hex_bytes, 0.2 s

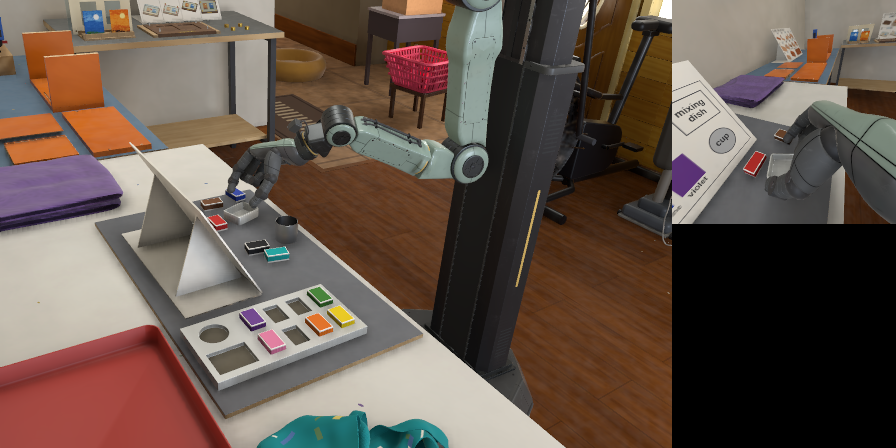R -168 616 1267, -48 77 -43, -66 0 75, 44, tips 19 13 149, 20 99 150, 8 53 89, -14 48 80. Base. Camera 689, 3 47 88, 100 -6 0

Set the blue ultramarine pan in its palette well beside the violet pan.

7349DA79D8218217F09E7800800800800800800800800800800800800800800800
